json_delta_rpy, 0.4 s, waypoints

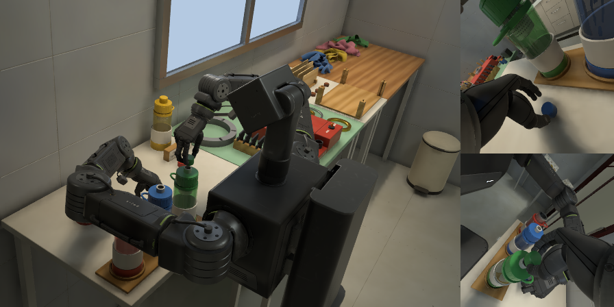R 343 -121 1039, 0 0 -100, 9 100 0, 22, tips 13 22 104, 20 57 105, 5 58 105, -8 36 47, -18 35 43. L 457 -100 845, 0 0 -100, 64 77 0, 38, tips 13 -14 104, 19 -65 106, 5 -65 105, -9 -34 55, -18 -33 50. Base. Camera -254 817 1736, 39 -77 -51, -85 -52 13

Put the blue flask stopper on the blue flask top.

{"right": {"position": {"x": -0.2, "y": 1.6, "z": -8.2}, "grip": 0.09, "thumb": {"thumb_x": 1.8, "thumb_y": 16.3, "thumb_z": -4.8}, "index": {"index_x": -1.4, "index_y": -8.8, "index_z": -2.6}, "middle": {"middle_x": 0.0, "middle_y": -7.2, "middle_z": -3.0}, "ring": {"ring_x": -0.1, "ring_y": 0.2, "ring_z": -0.2}, "little": {"little_x": 0.3, "little_y": 0.0, "little_z": -0.1}}, "left": {"position": {"x": -0.1, "y": 0.0, "z": -11.7}, "thumb": {"thumb_x": -0.1, "thumb_y": 0.0, "thumb_z": 0.0}, "index": {"index_x": 0.0, "index_y": 0.1, "index_z": 0.0}, "middle": {"middle_x": 0.0, "middle_y": 0.4, "middle_z": 0.5}, "ring": {"ring_x": 0.0, "ring_y": 0.0, "ring_z": -0.3}, "little": {"little_x": 0.4, "little_y": -0.1, "little_z": 0.1}}}
